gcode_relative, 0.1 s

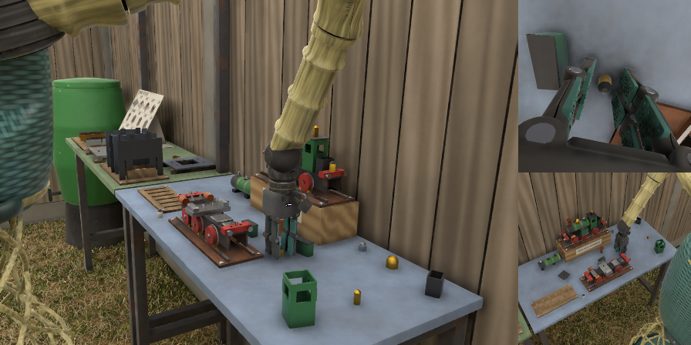R 625 -250 24, 0 0 -100, -96 29 0, 32. Base. Camera -166 -903 484, 71 65 -26, 68 -73 2

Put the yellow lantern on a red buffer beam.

G91 G1 X0.0 Y0.0 Z0.0 A0.0 B0.0 C0.0 S0.4
